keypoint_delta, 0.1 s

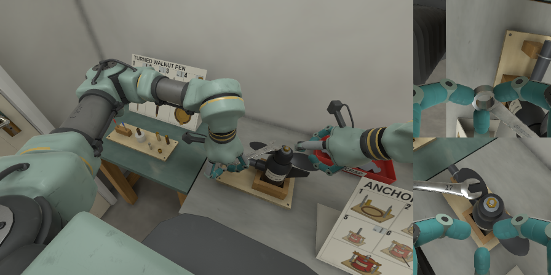R 266 392 305, -31 79 53, 95 31 9, 28, tips 0 -22 132, 19 10 133, -19 11 133. L 49 447 282, 10 99 3, -25 -1 97, 21, tips 0 22 133, 15 -9 131, -14 -9 132. Base. Head 25 48. Camera 689, 0 75 67, 100 0 0

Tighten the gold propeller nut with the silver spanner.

R500500500504501500496499500t500500500i500500500m500501500 L503511503509501484498500512t500482487i489513490m507516490 E500500
